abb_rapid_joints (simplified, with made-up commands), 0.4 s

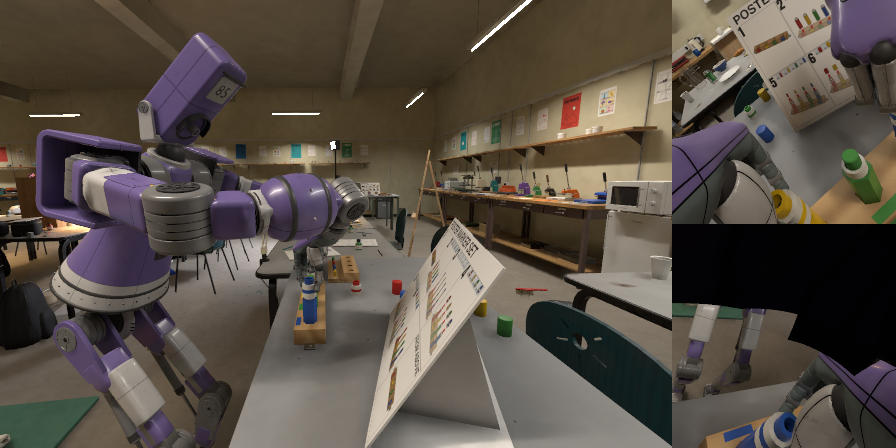R joints 104 29 -77 76 115 -98 -95, 476 -84 947, 0 1 -100, -82 58 1, 19, tips 15 23 124, 15 70 126, 7 43 74, -10 40 66. L joints 95 40 -77 132 39 -98 85, 446 71 946, 0 -2 -100, -100 -3 0, 18, tips 15 -24 125, 15 -69 126, 7 -44 74, -10 -40 66. Torso joints 422. Base. Camera 649 -716 1181, -17 97 -15, 99 17 -1
T_ROB_R: MoveAbsJ [104.4,29.1,-77.5,76.3,115.2,-98.1,-95.4], v10, fine, tool0;
T_ROB_R: g_MoveTo 18.6;
T_ROB_R: Set_thumb [15.2,23.0,124.1];
T_ROB_R: Set_index [15.5,69.7,125.6];
T_ROB_R: Set_middle [6.6,43.5,73.8];
T_ROB_R: Set_ring [-10.2,40.0,65.6];
T_ROB_L: MoveAbsJ [95.2,39.7,-76.7,132.3,39.5,-98.2,85.4], v10, fine, tool0;
T_ROB_L: g_MoveTo 17.8;
T_ROB_L: Set_thumb [14.6,-23.5,124.5];
T_ROB_L: Set_index [14.8,-68.9,126.0];
T_ROB_L: Set_middle [6.6,-43.7,74.5];
T_ROB_L: Set_ring [-10.0,-40.2,65.9];
Set_torso [421.6];
Set_base [0.0,0.0,0.0];

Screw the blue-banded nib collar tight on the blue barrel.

T_ROB_R: MoveAbsJ [105.0,26.1,-78.0,73.2,114.1,-103.0,-101.9], v40, fine, tool0;
T_ROB_R: g_MoveTo 1.5;
T_ROB_R: Set_thumb [15.3,29.5,123.2];
T_ROB_R: Set_index [15.7,61.1,123.9];
T_ROB_R: Set_middle [6.6,43.5,72.9];
T_ROB_R: Set_ring [-10.2,40.1,65.5];
T_ROB_L: MoveAbsJ [94.7,35.8,-76.6,130.9,38.4,-106.1,92.8], v40, fine, tool0;
T_ROB_L: g_MoveTo 1.1;
T_ROB_L: Set_thumb [16.0,-32.9,122.9];
T_ROB_L: Set_index [16.3,-57.5,123.5];
T_ROB_L: Set_middle [6.6,-43.7,72.5];
T_ROB_L: Set_ring [-10.0,-40.2,64.4];
Set_base [0.1,0.3,0.0];
